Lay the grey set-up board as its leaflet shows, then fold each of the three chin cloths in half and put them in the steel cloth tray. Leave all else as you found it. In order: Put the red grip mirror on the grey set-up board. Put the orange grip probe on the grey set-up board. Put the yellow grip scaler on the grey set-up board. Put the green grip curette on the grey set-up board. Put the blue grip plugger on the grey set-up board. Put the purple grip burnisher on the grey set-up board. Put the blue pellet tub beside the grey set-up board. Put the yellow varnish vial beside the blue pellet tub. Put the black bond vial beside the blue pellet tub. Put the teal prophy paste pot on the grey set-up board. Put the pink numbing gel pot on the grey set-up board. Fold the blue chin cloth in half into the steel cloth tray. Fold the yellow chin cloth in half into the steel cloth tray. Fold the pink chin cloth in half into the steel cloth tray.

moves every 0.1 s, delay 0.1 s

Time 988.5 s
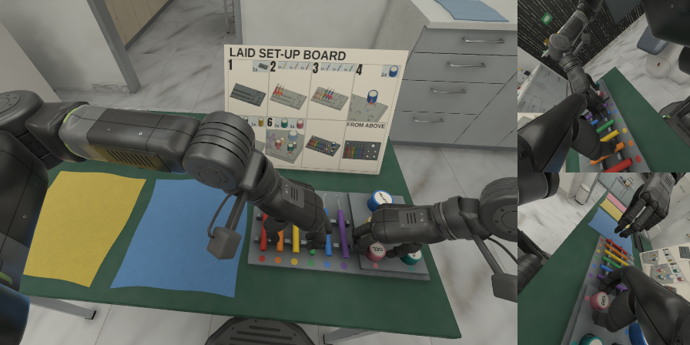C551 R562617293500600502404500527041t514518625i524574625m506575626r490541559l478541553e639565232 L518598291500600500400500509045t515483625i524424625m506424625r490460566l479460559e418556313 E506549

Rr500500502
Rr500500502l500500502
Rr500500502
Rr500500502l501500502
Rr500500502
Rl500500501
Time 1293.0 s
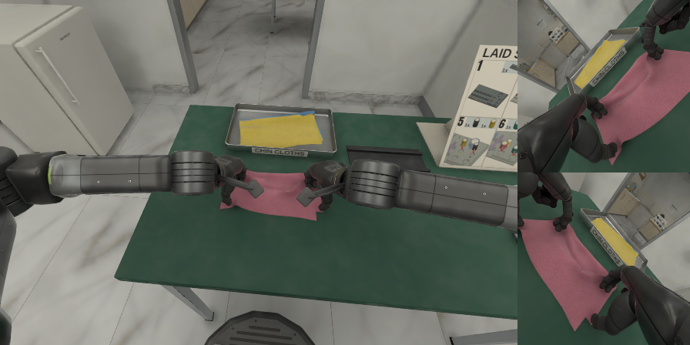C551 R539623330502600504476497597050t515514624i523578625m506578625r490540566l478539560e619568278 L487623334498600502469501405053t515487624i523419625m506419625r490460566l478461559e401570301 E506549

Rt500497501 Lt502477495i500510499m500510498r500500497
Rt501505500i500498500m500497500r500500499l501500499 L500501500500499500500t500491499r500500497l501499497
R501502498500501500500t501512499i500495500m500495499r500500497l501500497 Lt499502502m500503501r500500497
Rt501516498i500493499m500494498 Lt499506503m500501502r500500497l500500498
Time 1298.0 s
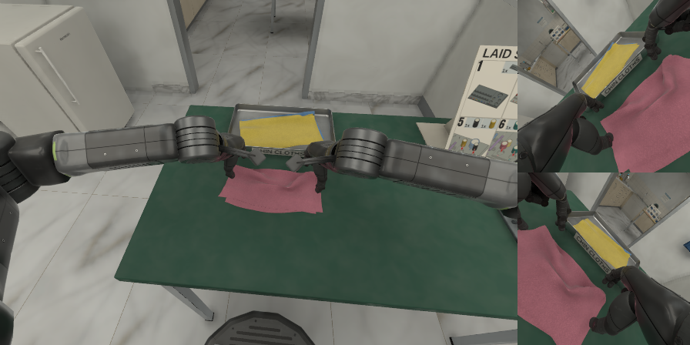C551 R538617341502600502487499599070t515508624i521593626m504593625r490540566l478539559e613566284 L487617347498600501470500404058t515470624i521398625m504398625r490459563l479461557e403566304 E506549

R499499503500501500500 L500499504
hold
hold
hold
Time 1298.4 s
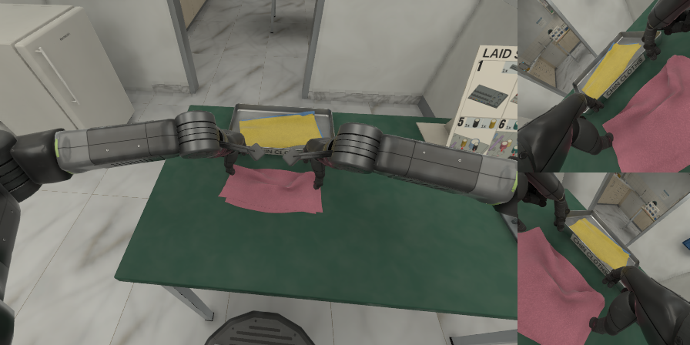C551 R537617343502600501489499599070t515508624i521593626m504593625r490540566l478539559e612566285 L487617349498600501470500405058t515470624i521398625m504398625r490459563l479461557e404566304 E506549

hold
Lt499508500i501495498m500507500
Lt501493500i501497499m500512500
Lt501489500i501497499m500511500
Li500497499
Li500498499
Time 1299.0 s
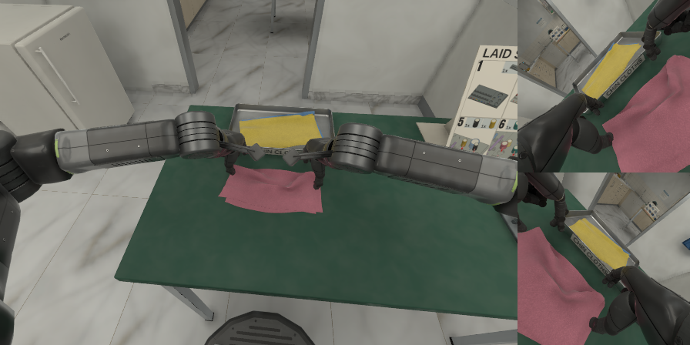C551 R537617343502600501489499599070t515508624i521593626m504593625r490540566l478539559e612566285 L487617349498600501470500405049t515467624i522396625m504409625r490459563l479461557e404566304 E506549

Lt500499500
Li500502500
Li500505501
Li500507501
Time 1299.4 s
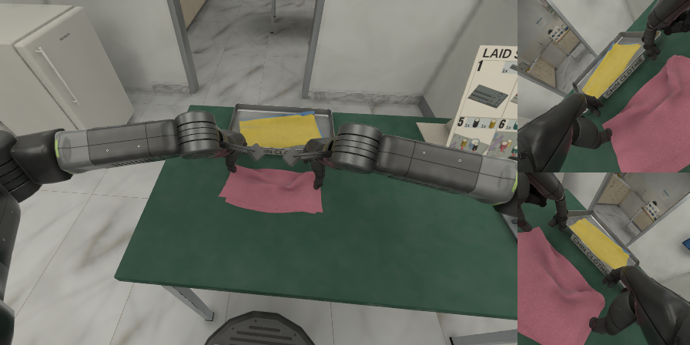C551 R537617343502600501489499599070t515508624i521593626m504593625r490540566l478539559e612566285 L487617349498600501470500405044t516462624i522395624m504411625r490459563l479461557e404566304 E506549

Li500507501
Li500506501
Li500506500
Rt501507500i500496500m500496500 Li500505500
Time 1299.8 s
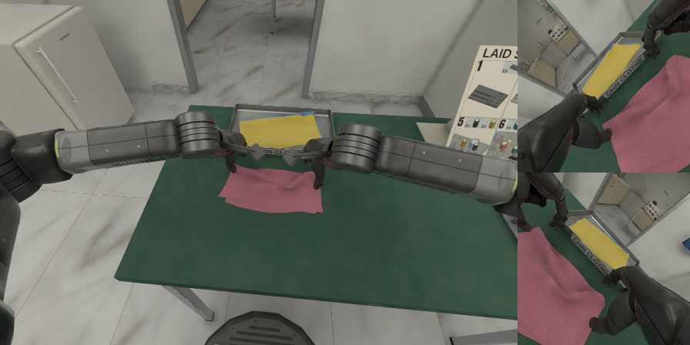C551 R537617343502600501489499599070t515508624i521593626m504593625r490540566l478539559e612566285 L487617349498600501470500405040t516462624i521404626m504411625r490459563l479461557e404566304 E506549

Rt503523500 Li500505500
Rt502520501
Rt502519500
Rt501512500
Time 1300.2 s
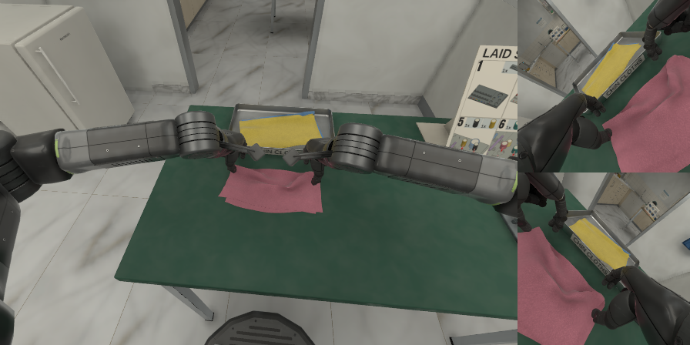C551 R537617343502600501489499599049t517526625i521590626m504589625r490540566l478539559e612566285 L487617349498600501470500405037t516462624i521410626m504411625r490459563l479461557e404566304 E506549

hold
hold
hold
hold
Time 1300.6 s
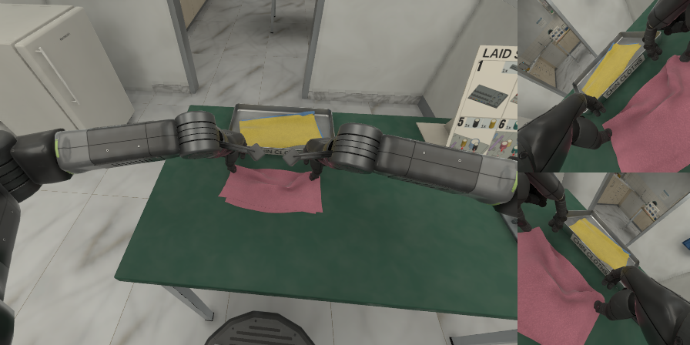C551 R537617343502600501489499599037t518538625i521590626m504589625r490540566l478539559e612566285 L487617349498600501470500405036t516462624i521411626m504411625r490459563l479461557e404566304 E506549

hold
L499499498501500500500
L498499495
L495500491502500500500
L494500489503500500500
L493501487504500500500
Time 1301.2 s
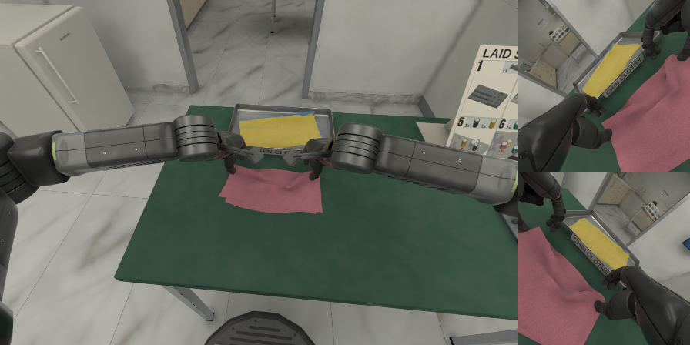C551 R537617343502600501489499599037t518538625i521590626m504589625r490540566l478539559e612566285 L486617347498600503469502405036t516462624i521411626m504411625r490459563l479461557e402566303 E506549

L493501487504500499500
L492501486504500499500
L493501486504500500500
L493501487504500500500
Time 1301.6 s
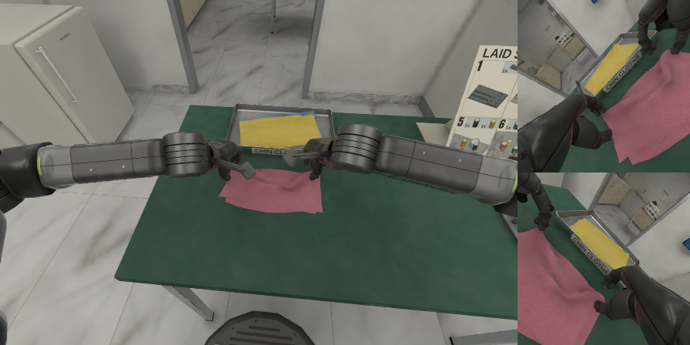C551 R537617343502600501489499599037t518538625i521590626m504589625r490540566l478539559e612566285 L483618343499600508469507405036t516462624i521411626m504411625r490459563l479461557e398567299 E506549

L494502487503500500500
L494505488503500500500
L495507489
L497508492501500500500
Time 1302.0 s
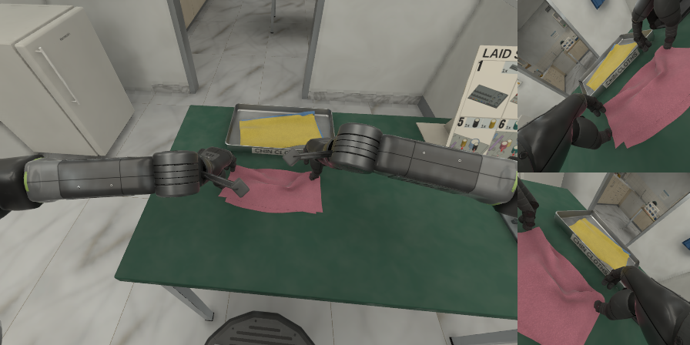C551 R537617343502600501489499599037t518538625i521590626m504589625r490540566l478539559e612567286 L481620338499599513469512406036t516462624i521411626m504411625r490459563l479461557e395569296 E506549

L499508496e499501499
L500506498
L500503500
hold
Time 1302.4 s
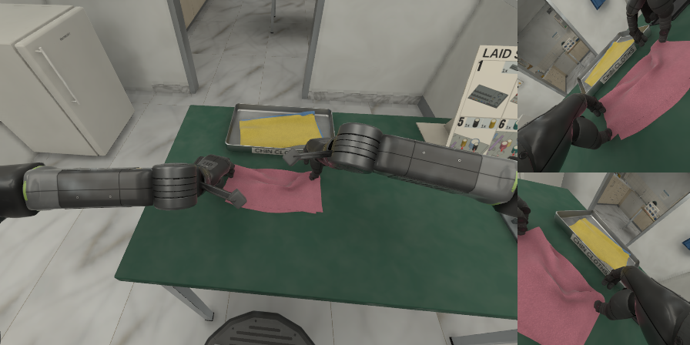C551 R537617343502600501489499599037t518538625i521590626m504589625r490540566l478539559e612566286 L480623336499599514469513406037t516462624i521411626m504411625r490459563l479461557e394570295 E506549

Lt501497499
Lt501494498
Lt501492497
Lt501492497
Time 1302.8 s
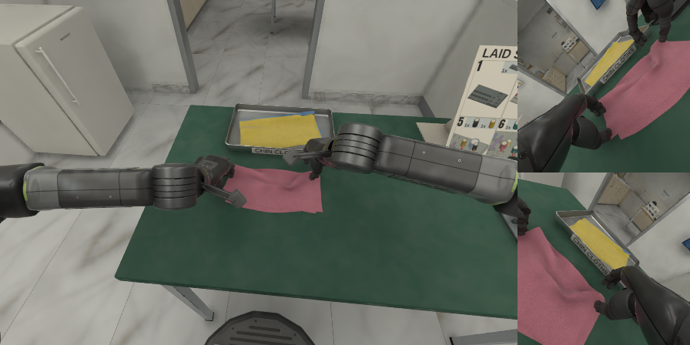C551 R537617343502600501489499599037t518538625i521590626m504589625r490540566l478539559e612567286 L480623336499599514469513406035t516460623i521411626m504411625r490459563l479461557e394570295 E506549

L501499498t500498499
Lt499505502
L501499496t499507503
L501499496t499506503
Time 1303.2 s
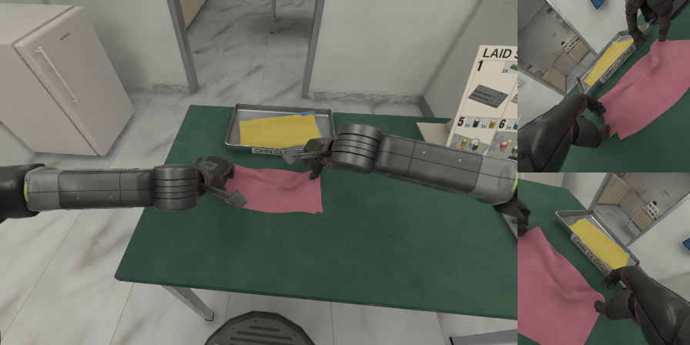C551 R537617343502600501489499599037t518538625i521590626m504589625r490540566l478539559e612566286 L480623336499599514469513406030t516455622i521411626m504411625r490459563l479461557e394570295 E506549

L501500495t500506502
L501500495t500507502
L502500494t500508501
L502500494t500508501
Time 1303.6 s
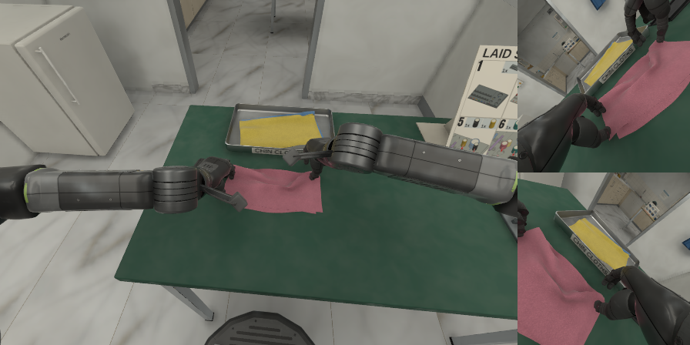C551 R537617343502600501489499599037t518538625i521590626m504589625r490540566l478539559e612566286 L480623335499599514470513406033t515458623i521411626m504411625r490459563l479461557e394571295 E506549

L501500494t500506500
L501500494t501503500
L501500495t502499499
L501500496t502495499
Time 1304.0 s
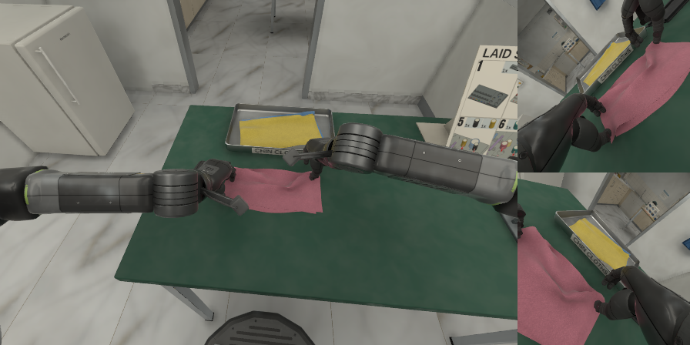C551 R537617343502600501489499599037t518538625i521590626m504589625r490540566l478539559e612566286 L481623333499599514470513406036t515462623i521411626m504411625r490459563l479461557e394571295 E506549

Lt503493499
L501499498t501499502
Lt500504503
Lt499506503
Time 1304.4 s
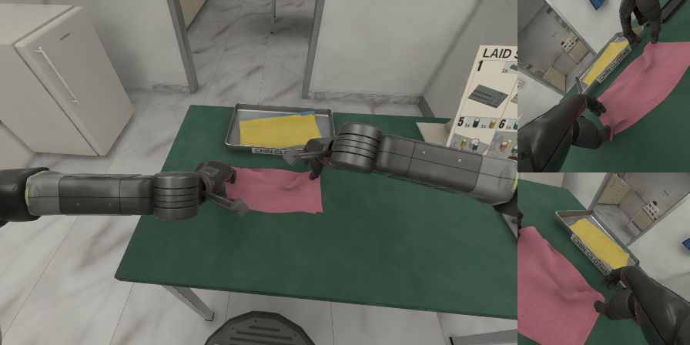C551 R537617343502600501489499599037t518538625i521590626m504589625r490540566l478539559e612566286 L481624332499599514469513406031t517456622i521411626m504411625r490459563l479461557e395572295 E506549

Lt498508502
Lt498510502
R500499499 Lt498511501
L500499499t498510500
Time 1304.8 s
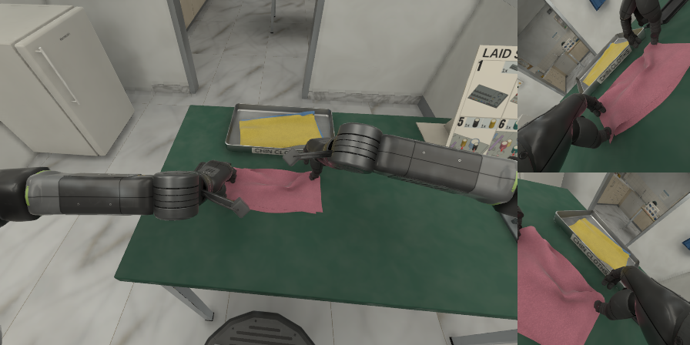C551 R537617343502600501489499599037t518538625i521590626m504589625r490540566l478539559e612566286 L481623332499599514469513406034t515460623i521411626m504411625r490459563l479461557e395572295 E506549

L500497500t499508500
R499499500499500500500 L500493501t500501499
R498500500 L501490502t501494499
R497500500499500500500 L502490505499500500500t501494501
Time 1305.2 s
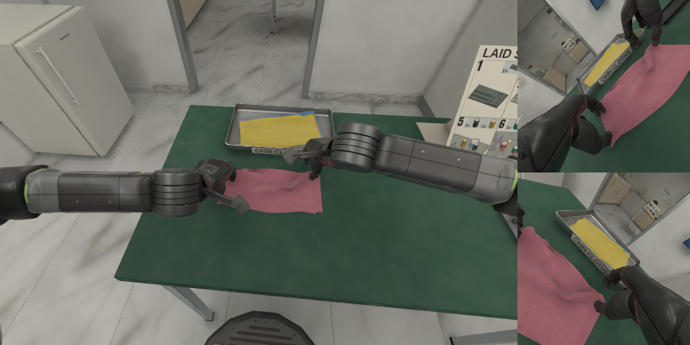C551 R537617343502600500489500599037t518538625i521590626m504589625r490540566l478539559e612566286 L481622332499599514470513406040t515466623i521411626m504411625r490459563l479461557e395571296 E506549

R498501499498500500500 L504492509498500500500
R499501499 L505493511498500500500t501500502
R500502499 L505493510498500500500
R500502499e501499500 L504493510498500500500
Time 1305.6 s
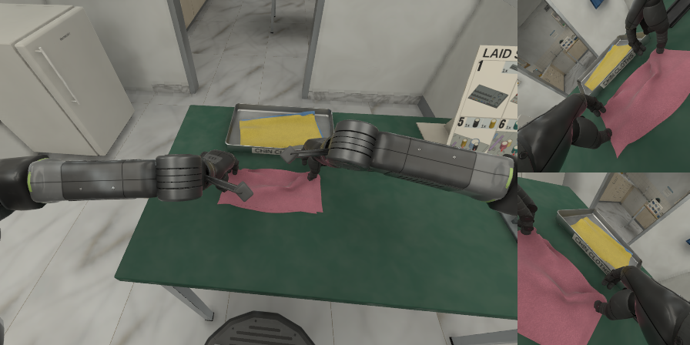C551 R536618344502600498489502599037t518538625i521590626m504589625r490540566l478539559e611567287 L483619336499599511470511405036t516462625i521411626m504411625r490459563l479461557e396569297 E506549

R500502499e500497501 L504493510498500500500
R500502499 L505495511498500500500
R500502499 L505498511498500500500
R500503499 L505500511497500500500
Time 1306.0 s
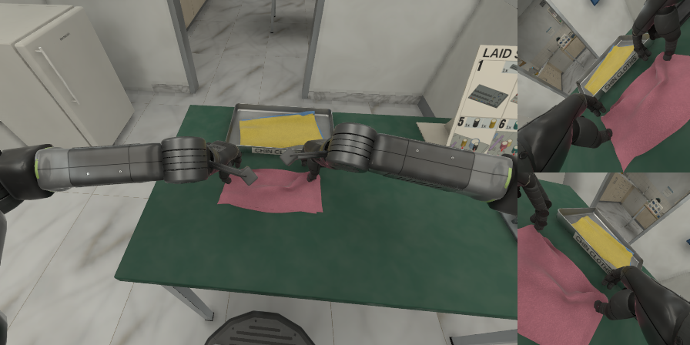C551 R536620343502600498489502599037t518538625i521590626m504589625r490540566l478539559e611566287 L485617341499600508470507405037t516462625i521411626m504411625r490459563l479461557e399568300 E506549

R500503499 L505500511e508495507
R500502499 L505500511498500500500e508495507
R501502499 L505500511497500501500
R500502499 L505501510
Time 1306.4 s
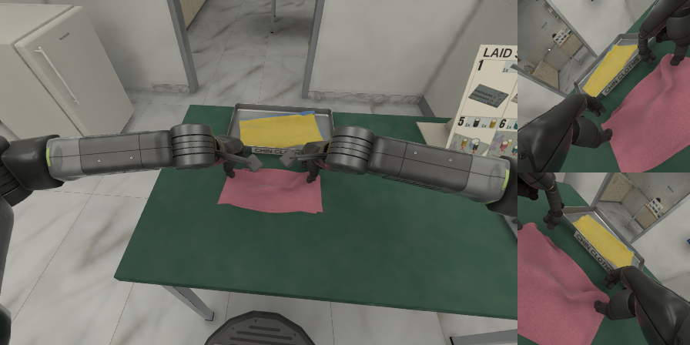C551 R536621343502600498489502599037t518538625i521590626m504589625r490540566l478539559e610567287 L487617345499600504470503405037t516462625i521411626m504411625r490459563l479461557e402566302 E506549

R500503499 L504503509498500500500
R500502499 L502507505
R500502499 L501510501
R500502499 L500510499
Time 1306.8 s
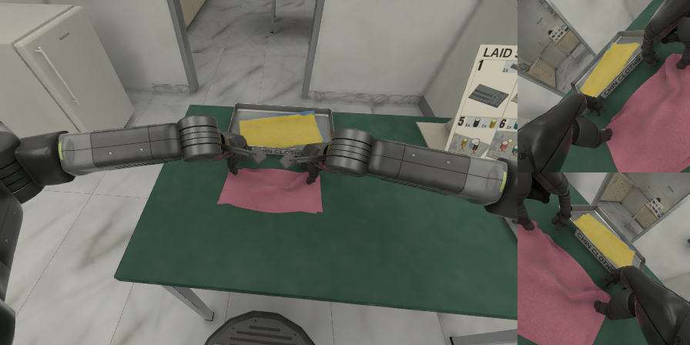C551 R536622343502600498489502599037t518538625i521590626m504589625r490540566l478539559e610568286 L488620349498600501469501405037t516462625i521411626m504411625r490459563l479461557e404566304 E506549

L500508499
R500501499 L500506499
L500504499
hold
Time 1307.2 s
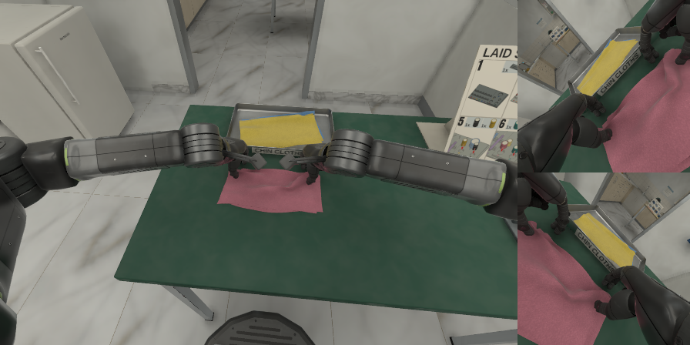C551 R536623343502600499489502599036t518538625i521590626m504589625r490540566l478539559e610568287 L488623349498600502469501405037t516462625i521411626m504411625r490459563l479461557e405569304 E506549

Rt500499500
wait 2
L500502500499500500500
L500502500498500500500
hold
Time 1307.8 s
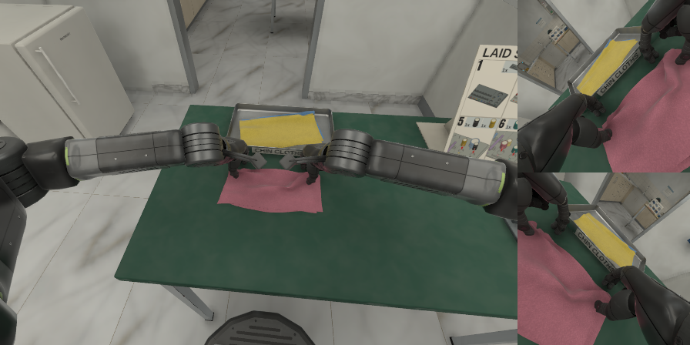C551 R536623344502600499489502599036t518538625i521590626m504589625r490540566l478539559e610568287 L488623349498600501469500405037t515462625i521411626m504411625r490459563l479461557e405569304 E506549

hold
Li500506500m500508500
Li500513500m499510501
Li502509501m499509501
